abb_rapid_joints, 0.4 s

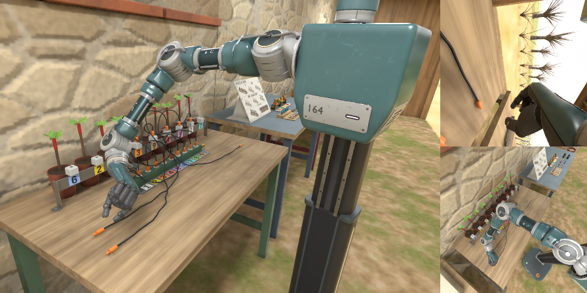R joints 50 83 -100 80 0 54 -15, 411 -392 109, 72 27 -63, -33 94 3, 10, tips 15 29 124, 15 64 125, 6 44 74, -10 40 66, -22 39 59. Torso joints 830. Base. Camera 654 213 558, -68 -63 -37, -70 72 6
MoveAbsJ [50.3,82.6,-100.3,79.8,-0.4,54.4,-14.9], vmax, fine, tool0;
g_MoveTo 10.3;
Set_thumb [15.2,28.7,124.2];
Set_index [15.5,64.4,125.0];
Set_middle [6.5,43.6,74.2];
Set_ring [-9.6,40.0,65.9];
Set_little [-21.6,39.2,59.5];
Set_torso [830.1];
Set_base [0.0,0.0,0.0];

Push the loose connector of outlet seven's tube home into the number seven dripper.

MoveAbsJ [47.1,81.9,-99.8,81.6,7.6,49.7,-21.6], vmax, fine, tool0;
g_MoveTo 10.5;
Set_thumb [15.2,28.8,124.2];
Set_index [15.6,64.5,124.9];
Set_middle [6.4,43.6,74.3];
Set_ring [-9.6,40.0,65.4];
Set_little [-21.5,39.2,59.5];
